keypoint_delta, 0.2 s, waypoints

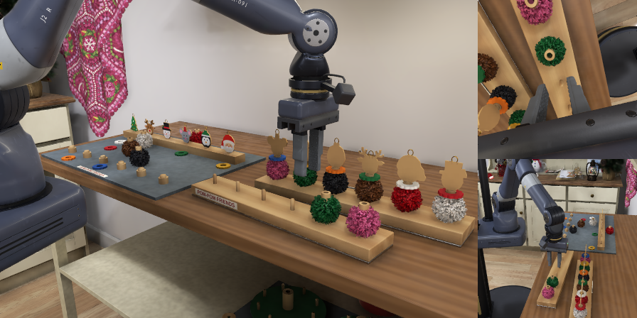R 113 230 708, -1 100 1, -71 0 -70, 30. Base. Camera 348, -1 29 96, 100 3 0

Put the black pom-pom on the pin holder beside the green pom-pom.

R462497539501499496501499496 B500500500
